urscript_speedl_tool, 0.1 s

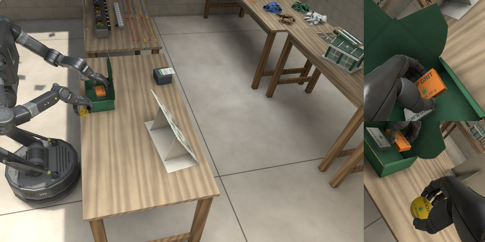R -460 1156 1219, 0 100 0, 73 0 68, 47, tips 15 14 124, 21 76 125, 4 77 125, -13 71 122, -28 73 109. L -418 1198 1465, 0 100 0, -97 0 -24, 51, tips 16 -12 125, 21 -79 126, 4 -78 125, -12 -76 122, -27 -76 109. Base. Camera 1324, 6 70 72, 100 -9 0

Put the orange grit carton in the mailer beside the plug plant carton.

speedl(in_tool([-0.005, -0.003, 0.002, 0.00, 0.00, 0.00]), a=5) # right
rq_move(169) # right
set_thumb([0.000, 0.000, 0.000]) # right
set_index([0.000, 0.000, 0.000]) # right
set_middle([0.000, 0.000, 0.000]) # right
set_ring([0.000, 0.000, 0.000]) # right
set_little([0.000, 0.000, 0.000]) # right
speedl(in_tool([-0.006, 0.005, 0.228, 0.00, 0.00, 0.00]), a=5) # left
rq_move(159) # left
set_thumb([0.000, 0.000, 0.000]) # left
set_index([0.000, 0.000, 0.000]) # left
set_middle([0.010, -0.001, -0.007]) # left
set_ring([-0.013, 0.000, 0.003]) # left
set_little([0.000, 0.000, 0.000]) # left
set_base([0.000, 0.000, 0.00])
